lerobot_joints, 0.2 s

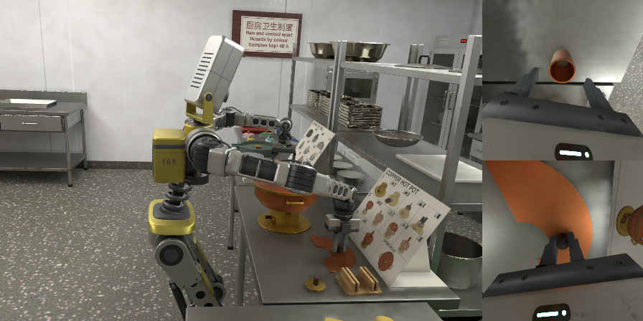R joints 86 37 -109 74 -87 69 -47, 524 -238 20, 0 0 -100, 100 -9 0, 21. L joints 93 60 -96 79 -87 87 -89, 496 395 138, 0 0 -100, -95 30 0, 87. Torso joints 402. Base. Camera -99 -1443 690, 20 94 -27, 98 -19 5
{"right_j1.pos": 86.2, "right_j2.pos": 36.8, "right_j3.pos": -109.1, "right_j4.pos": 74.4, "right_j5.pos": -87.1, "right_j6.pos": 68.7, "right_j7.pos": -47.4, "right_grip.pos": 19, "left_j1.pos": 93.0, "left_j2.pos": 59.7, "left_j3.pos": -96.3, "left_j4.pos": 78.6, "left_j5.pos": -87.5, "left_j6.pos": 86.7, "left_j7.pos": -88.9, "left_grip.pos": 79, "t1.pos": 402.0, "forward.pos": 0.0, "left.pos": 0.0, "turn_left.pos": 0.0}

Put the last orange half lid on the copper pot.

{"right_j1.pos": 88.2, "right_j2.pos": 37.7, "right_j3.pos": -108.5, "right_j4.pos": 76.0, "right_j5.pos": -86.6, "right_j6.pos": 70.7, "right_j7.pos": -46.9, "right_grip.pos": 0, "left_j1.pos": 93.1, "left_j2.pos": 59.8, "left_j3.pos": -96.3, "left_j4.pos": 78.7, "left_j5.pos": -87.5, "left_j6.pos": 86.7, "left_j7.pos": -88.9, "left_grip.pos": 79, "t1.pos": 402.1, "forward.pos": 0.0, "left.pos": 0.0, "turn_left.pos": 0.0}
